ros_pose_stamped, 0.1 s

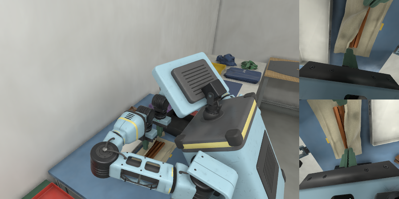R 400 -49 93, 0 1 -100, 100 0 0, 2. L 413 72 86, 0 0 -100, -100 0 0, 0. Base. Camera -28 707 821, 47 -72 -50, -84 -54 -1
right_pose: {position: {x: 0.4004, y: -0.0486, z: 0.0933}, orientation: {x: -0.708, y: -0.706, z: -0.006, w: 0.005}}
right_gripper: {position: 0.0017}
left_pose: {position: {x: 0.4130, y: 0.0722, z: 0.0864}, orientation: {x: -0.706, y: 0.708, z: 0.000, w: 0.002}}
left_gripper: {position: 0.0000}
base: {forward: 0.0000, left: 0.0000, turn_left: 0.000}

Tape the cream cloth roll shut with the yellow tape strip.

right_pose: {position: {x: 0.3852, y: -0.0483, z: 0.0783}, orientation: {x: -0.708, y: -0.706, z: -0.004, w: 0.007}}
right_gripper: {position: 0.0028}
left_pose: {position: {x: 0.4122, y: 0.0710, z: 0.0854}, orientation: {x: -0.706, y: 0.708, z: 0.001, w: 0.002}}
left_gripper: {position: 0.0003}
